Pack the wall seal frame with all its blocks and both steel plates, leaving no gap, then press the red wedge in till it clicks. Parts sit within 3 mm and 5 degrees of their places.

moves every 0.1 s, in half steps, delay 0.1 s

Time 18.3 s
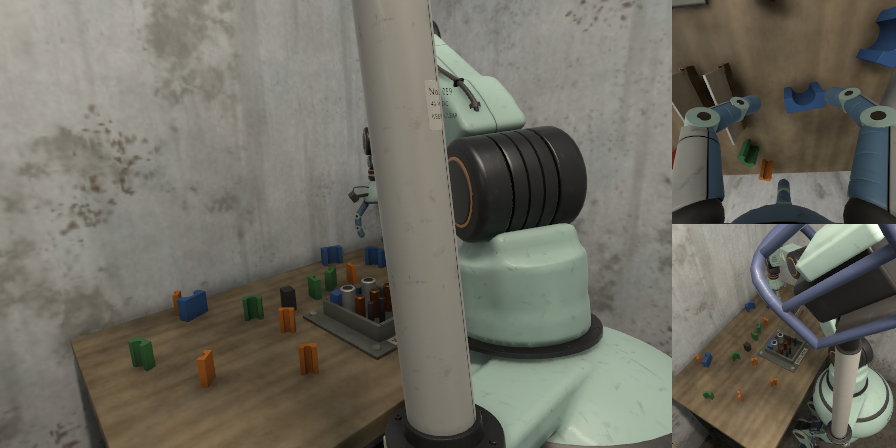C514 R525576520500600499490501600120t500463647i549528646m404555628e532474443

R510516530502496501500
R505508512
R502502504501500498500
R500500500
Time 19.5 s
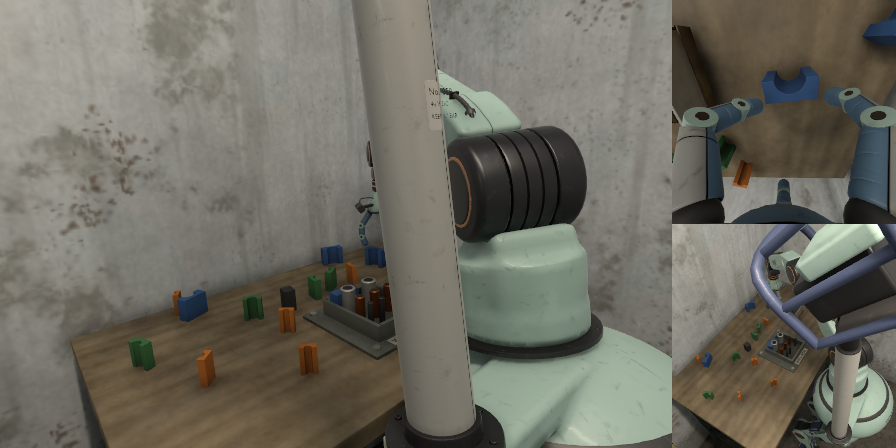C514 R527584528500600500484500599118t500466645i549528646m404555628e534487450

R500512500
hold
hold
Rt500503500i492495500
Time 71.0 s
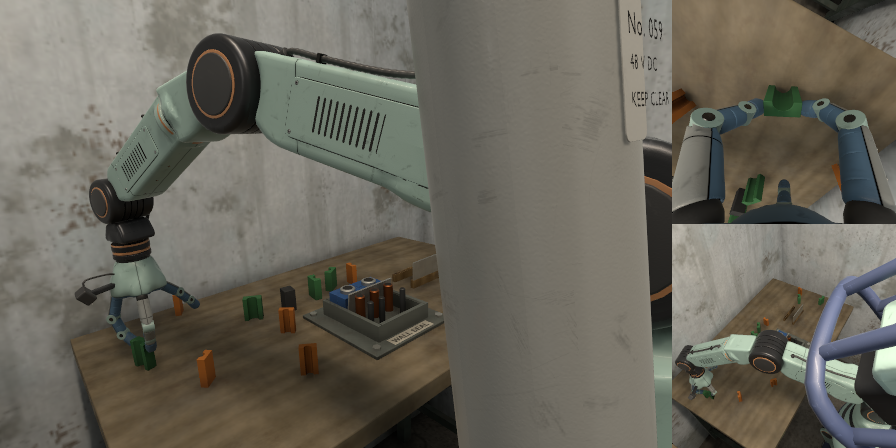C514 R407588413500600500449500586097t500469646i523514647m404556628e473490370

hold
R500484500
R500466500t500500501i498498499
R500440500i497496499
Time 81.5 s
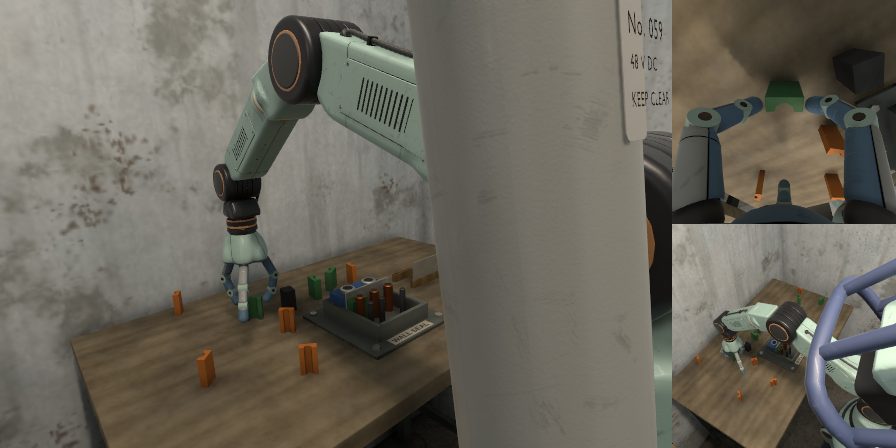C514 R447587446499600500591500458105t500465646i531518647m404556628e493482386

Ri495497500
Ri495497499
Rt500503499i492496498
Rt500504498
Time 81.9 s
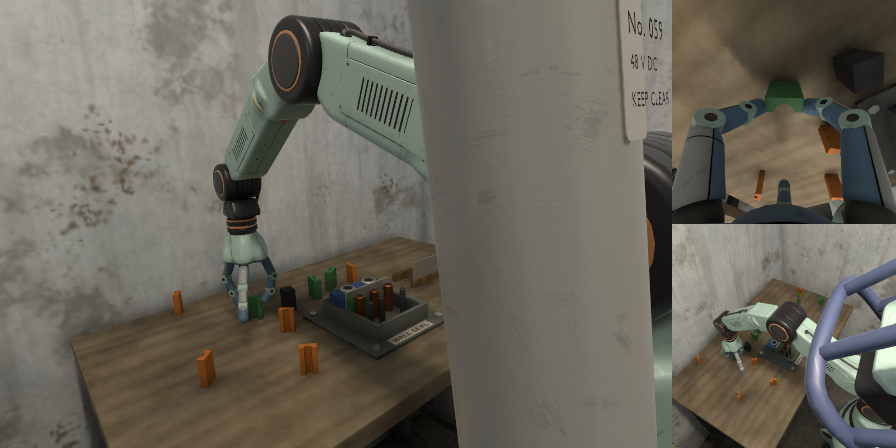C514 R447587446499600500591500458099t500469647i526515647m404556628e494482386

Rt500505498i492495497
Rt500506498i493493497
Rt500506498i495491497
Rt500507498i496490498
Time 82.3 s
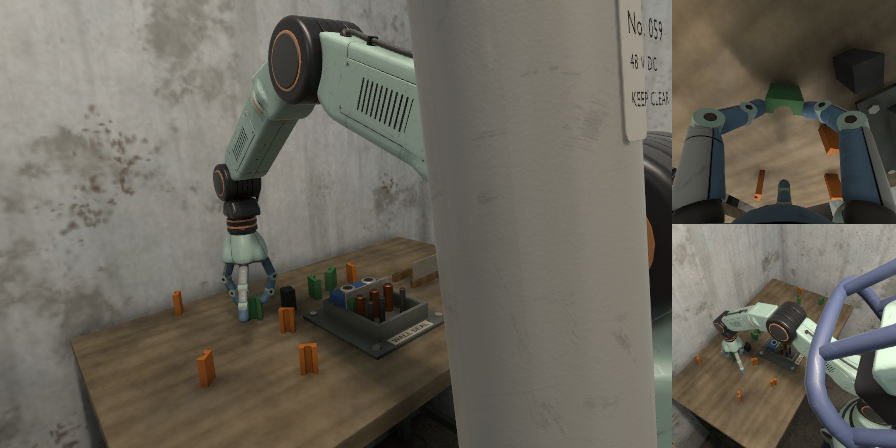C514 R447587446499600500591500458097t500470646i523516647m404556628e493482386

hold
hold
R500484500
R500464500
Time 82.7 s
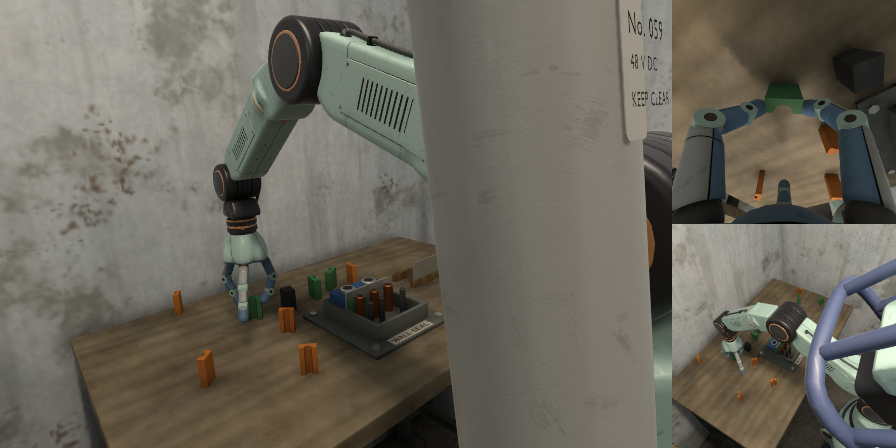C514 R447587446500600500591500458097t500470646i524515647m404556628e493482386

R500436500
R506416500500498500500
R528420498500492500500
R555440495500484500500
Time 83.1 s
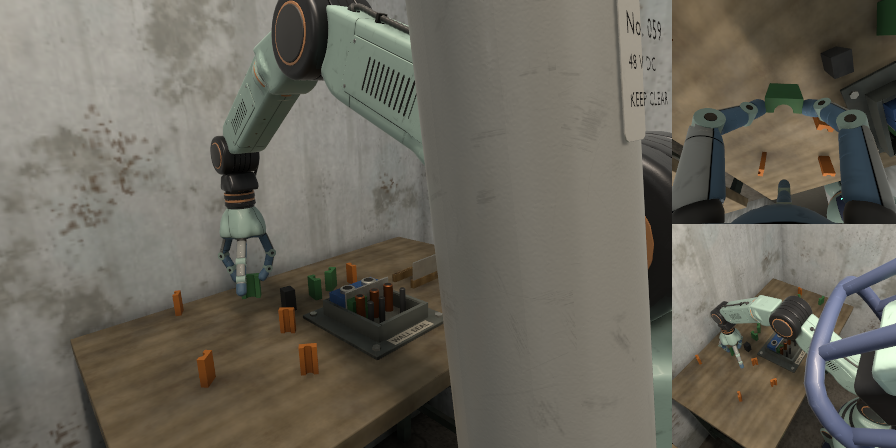C514 R448572446499600500591501459097t500470646i525515647m404556628e496475383

R586466493500474500500
R611488491500468500500
R624498489500464500500
R628500490500462500500
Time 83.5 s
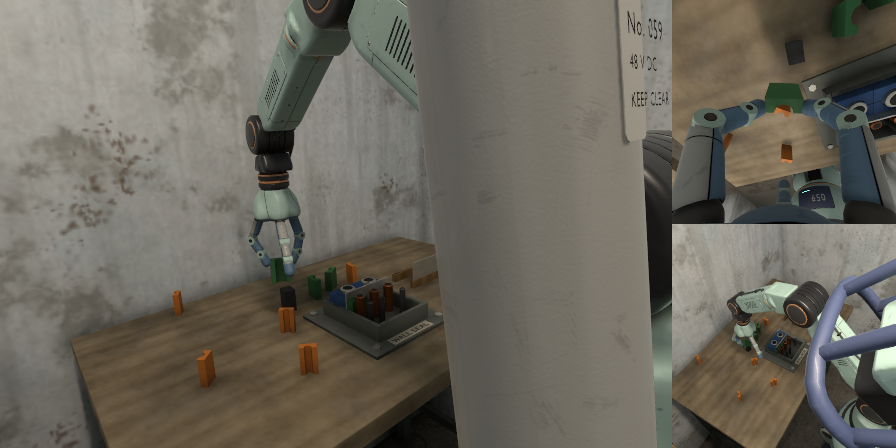C514 R468566444499600501598501478097t500470646i525515647m404556628e506462379

R628502490500462500500
R627502489500462500500
R623502491500464500500
R614502491501466498500
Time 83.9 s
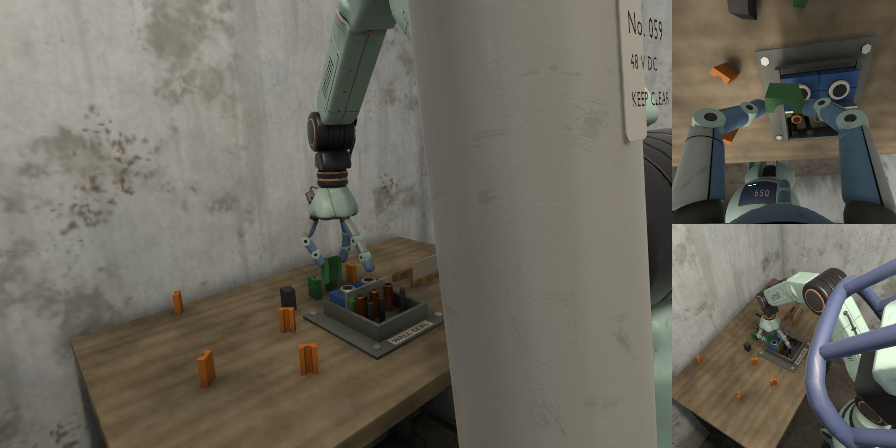C514 R496566442498600501600502507097t500470646i525515647m404556628e519452376

R583502493501474498500
R552500495500484500500
R525500498500492500500
hold
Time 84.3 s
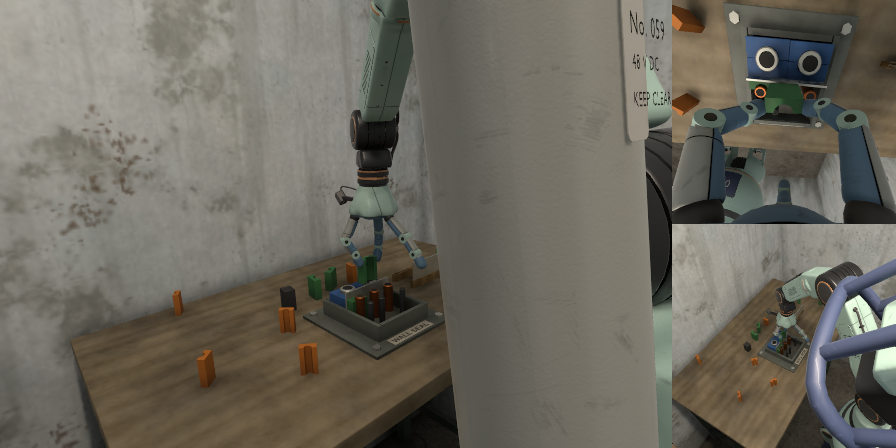C514 R513567441497600501597502524097t500470646i525515647m404556628e527449375

R500500500
hold
R500502500
R501512496501508498500
R502522491503514497500
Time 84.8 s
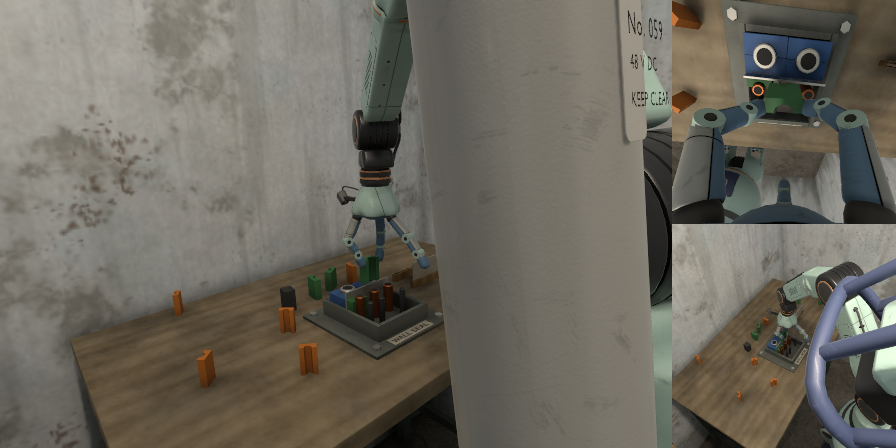C514 R513567441498600501597502524097t500470646i525515647m404556628e527449375

R501520496503510497500
R499512502
R499514502
R500522500
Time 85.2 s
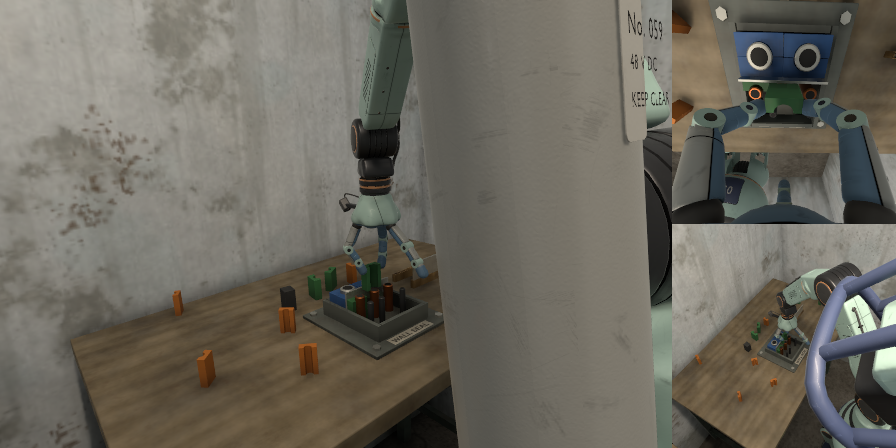C514 R513571441499600503598500517097t500470646i525515647m404556628e526450376

R500528500500498500500
R500530500
R500530500500498500500
R500526500
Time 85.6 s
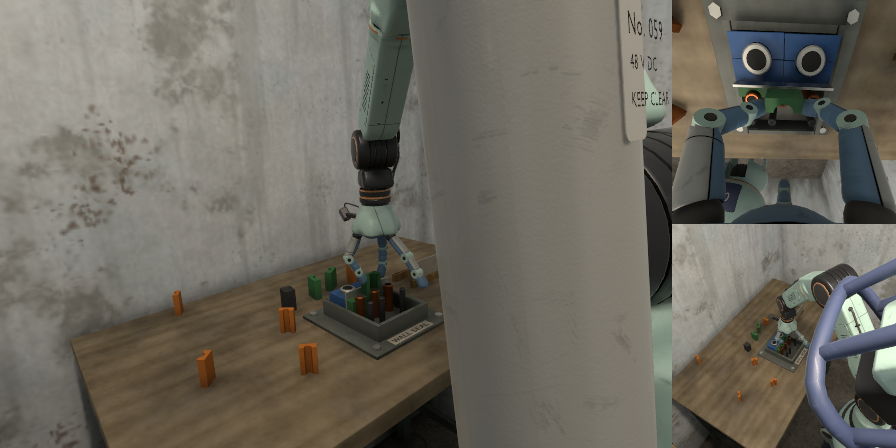C514 R513576441499600503598500518097t500470646i525515647m404556628e526452379

R500516500
hold
hold
hold
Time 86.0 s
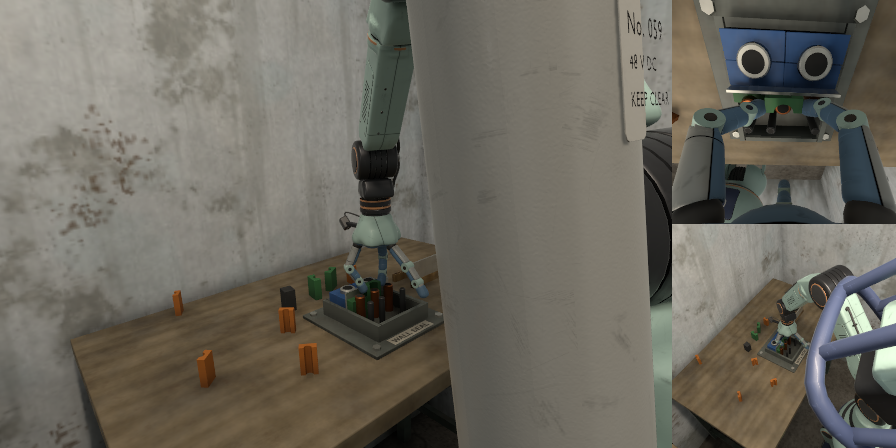C514 R513580441499600502598500519097t500470646i525515647m404556628e525454381

Rt500494500i505503500
Rt500492500
hold
Ri505503500
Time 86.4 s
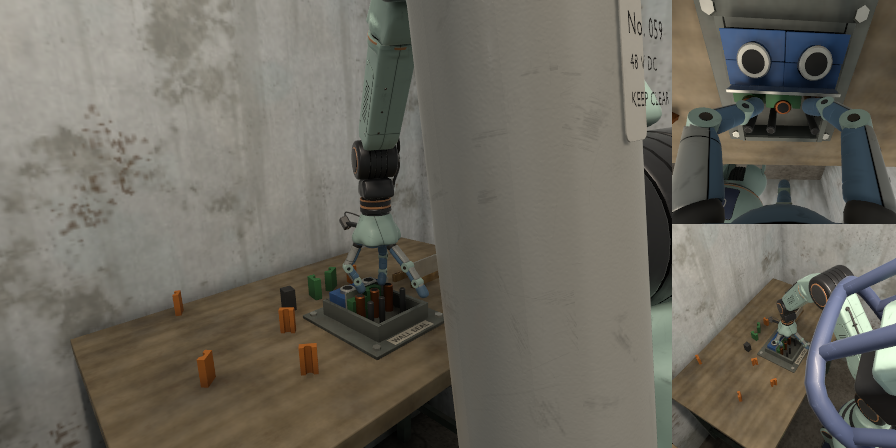C514 R513580441499600503598500519103t500465646i528517647m404556628e525454381

Rt500501500
Rt500503500i504503499
R500500500
Ri502502500
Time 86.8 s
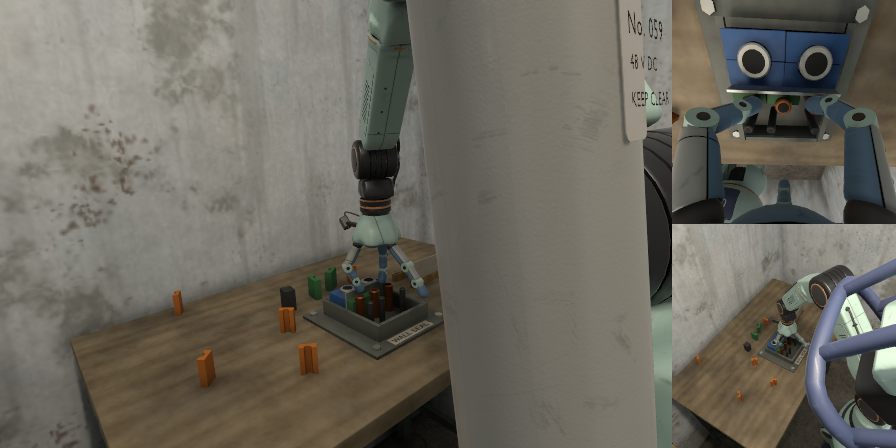C514 R513580441499600503598500519106t500465646i532519647m404556628e525454381

Ri499499500
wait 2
R499488502500496500500t500499501
R497476503500490500500
R492470506500470500500
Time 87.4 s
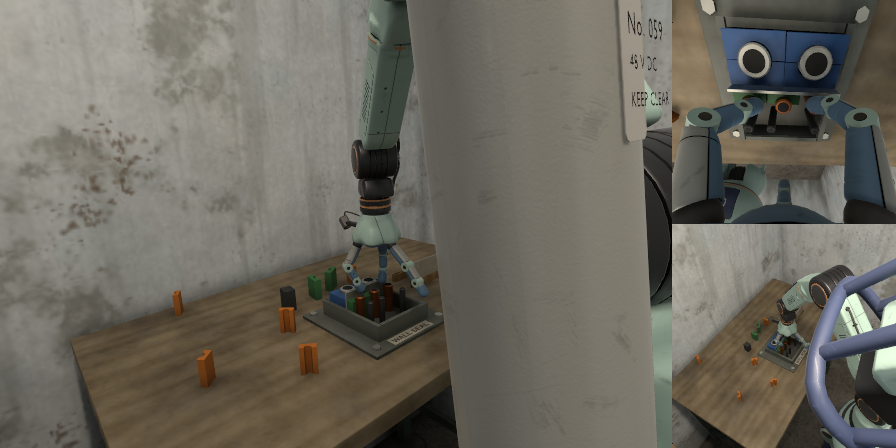C514 R513579441499600503598500520105t500466646i531519647m404556628e525454380

R487472512500448500500
R483484517501426498500
R480496520500410497500
R476500521500402497500
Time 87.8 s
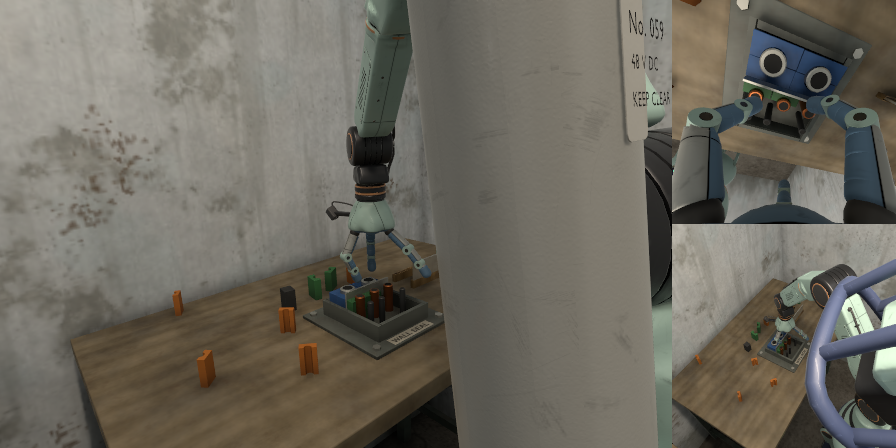C514 R511574443499600503584499554106t500465647i531518647m404556628e525452379

R475500523500400500500
R476500521500398500500
R476500521500400497500
R476500521500400497500
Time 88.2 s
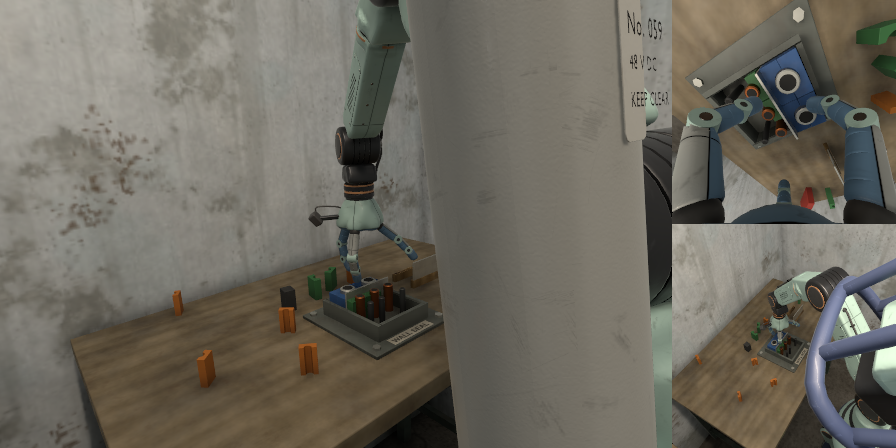C514 R505574448499600502525498597106t500465647i531518647m404556628e523456381

R476500521500400500500
R477500523500400500500
R477502523500400500500
R476500521500400500500
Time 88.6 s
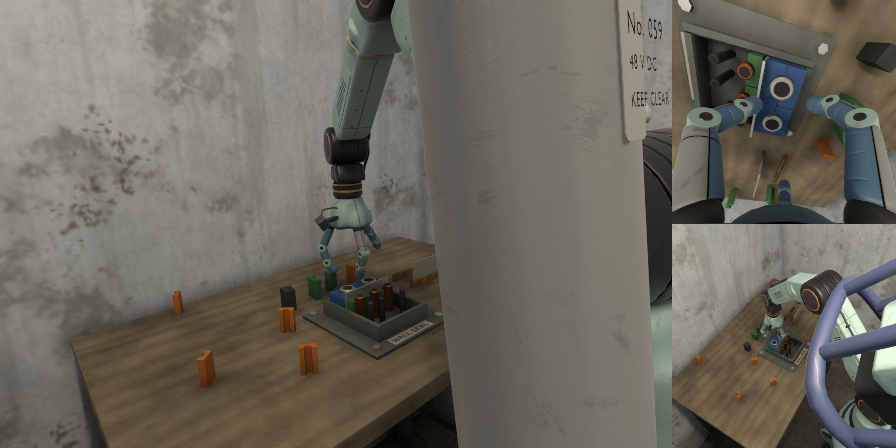C514 R500574452500600501451499587106t500465647i531518647m404556628e520460384

R476500521500402500500
R476500521500400500500
R477502520500400500500
R476500521501400498500
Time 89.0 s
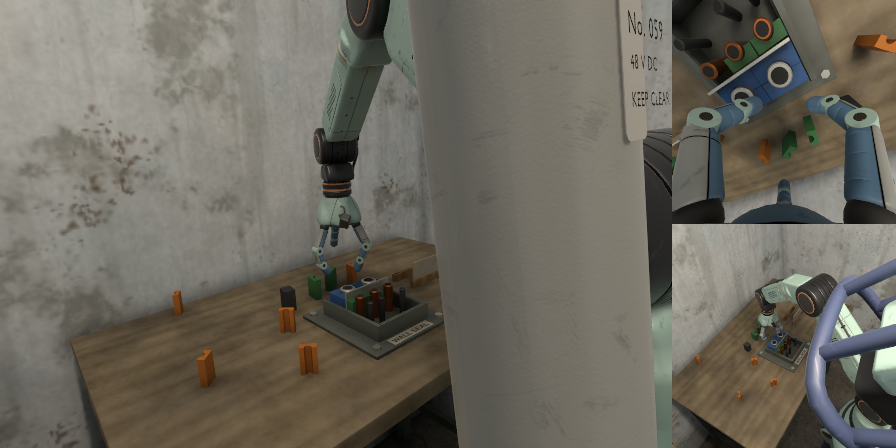C514 R495574457500600500404499530106t500465647i531518647m404556628e518464387

R476500521500402500500
R476500521500400500500
R479500521500400500500
R477500523500402500500
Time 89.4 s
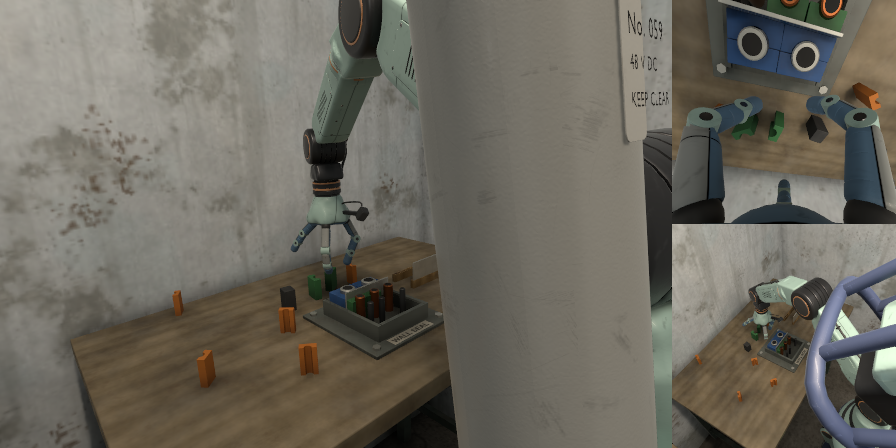C514 R489574462500600500410500456106t500465647i531518647m404556628e515469390

R476502521500402500500
R475502523502406501500
R473506524499414502500
R468516530500438500500
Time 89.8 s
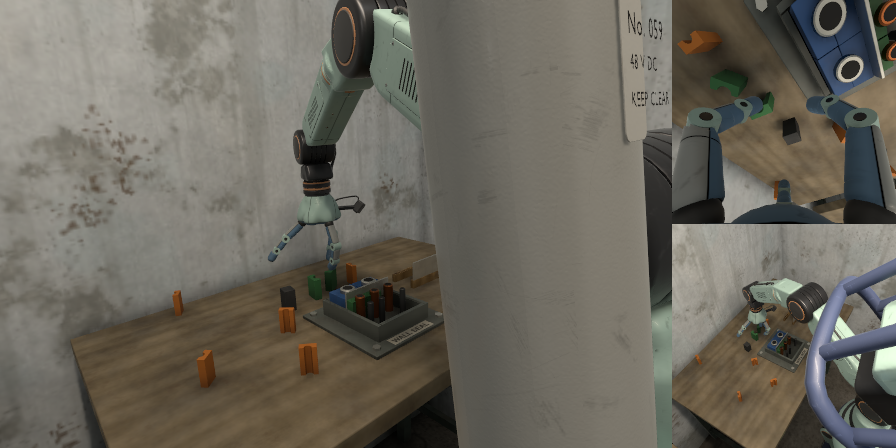C514 R484574466500600500463500407106t500465647i531518647m404556628e513475393

R462524534502460501500
R468522528502482501500
R479516521500494500500
R491508511
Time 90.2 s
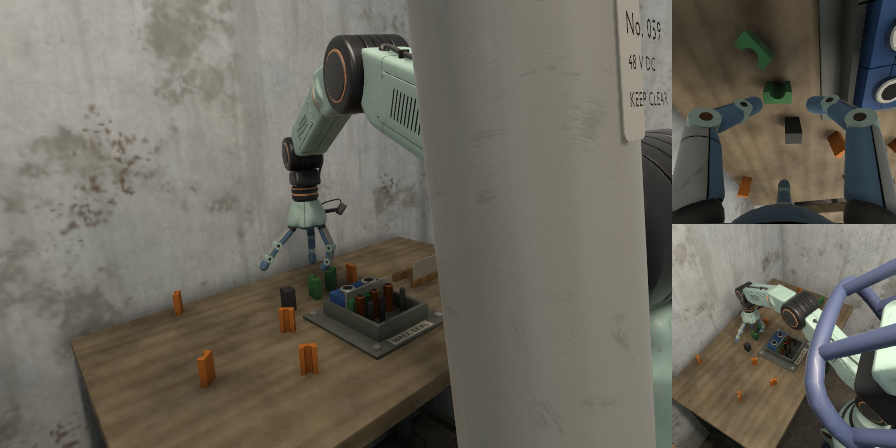C514 R477578473500600500496500400106t500465647i531518647m404556628e509486397

R497504503
hold
hold
R498508499t500500499
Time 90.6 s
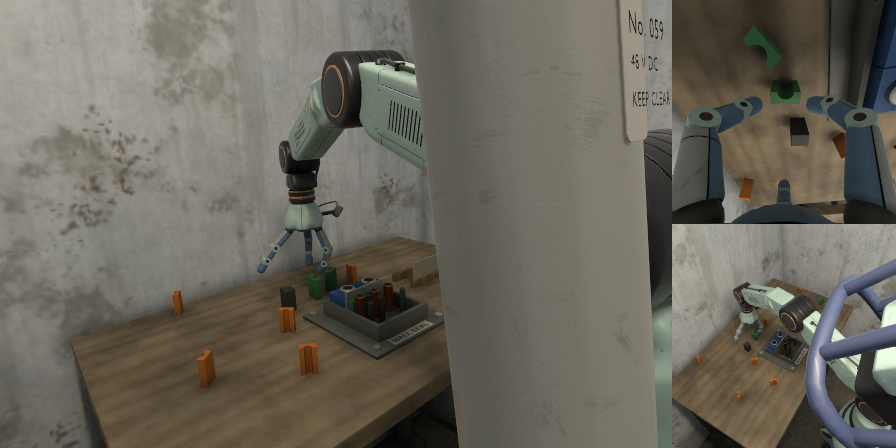C514 R476579474500600500496500400106t500465647i531518647m404556628e509490398

R498516496502502501500
R497526495
R495532496
R498530499t500501500
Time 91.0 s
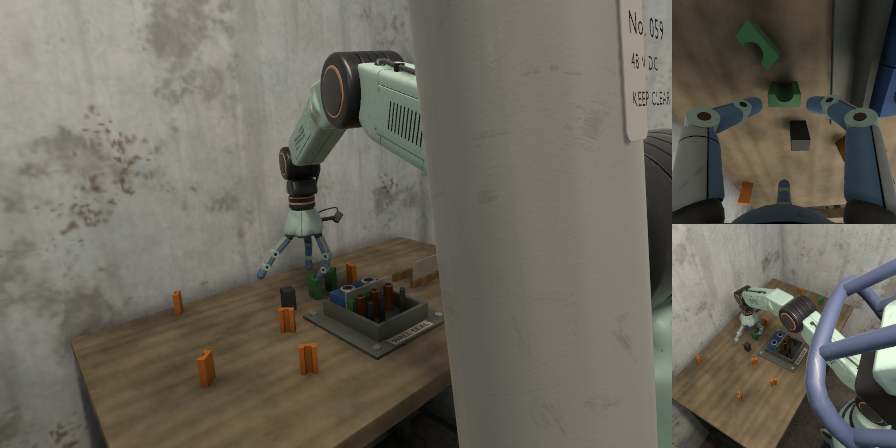C514 R475583473500600500496500400106t500465646i531518647m404556628e508490398

R500522500
hold
hold
hold
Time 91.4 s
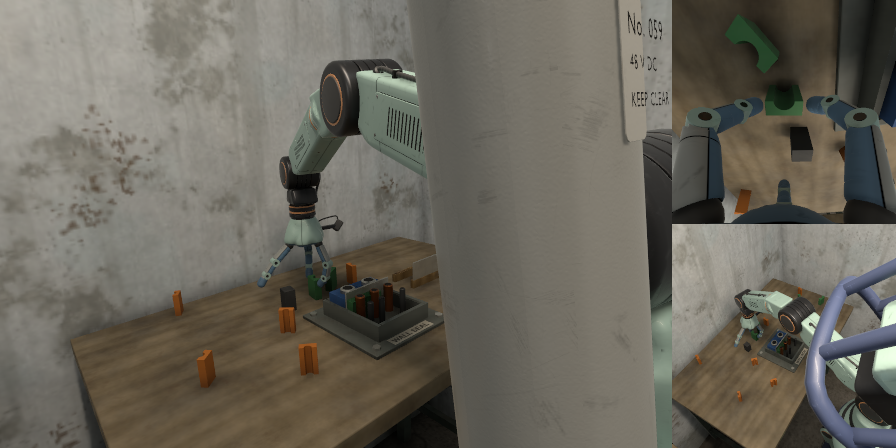C514 R475587473500600500496500400105t500466646i531518647m404556628e508493399

R500500500
Rt500505500i495497500
hold
Ri495497500
Ri495497500
Rt500502500i495497500
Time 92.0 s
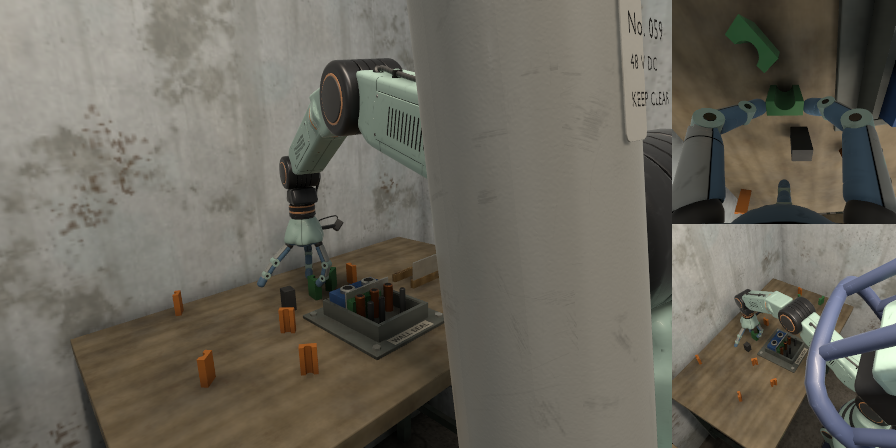C514 R475587473500600500496500400100t500470646i527516647m404556628e508492399

Rt500504499i496496500
Rt500506498i495495500
Rt500507498i495494499
Rt500507498i494492498
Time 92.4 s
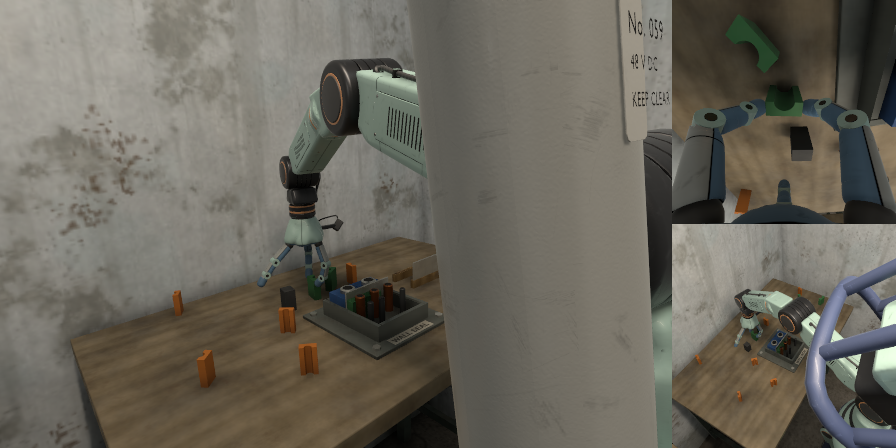C514 R475587473500600501496501400098t500470646i525516648m404556628e508492399

hold
hold
R500486500
R500468500
